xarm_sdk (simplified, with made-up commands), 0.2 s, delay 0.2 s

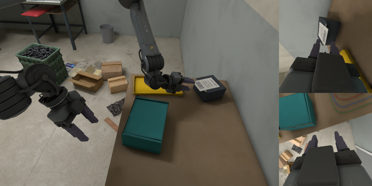R 428 -25 195, 44 16 -88, 33 -94 0, 59. L 589 472 95, 59 72 -37, -24 -27 -93, 36. Base. Camera 729 -185 651, -39 59 -70, 83 56 1
right.set_servo_cartesian([427.8, -24.8, 195.0, 179.8, -28.0, 19.6])
right.set_gripper_position(538)
left.set_servo_cartesian([588.7, 471.6, 95.3, -111.5, 0.7, -39.6])
left.set_gripper_position(324)
base.move(0.0, 0.0, 0.0)

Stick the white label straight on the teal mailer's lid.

right.set_servo_cartesian([427.8, -24.9, 195.0, 179.8, -28.1, 19.7])
left.set_servo_cartesian([590.2, 473.7, 95.5, -110.1, -0.1, -38.6])
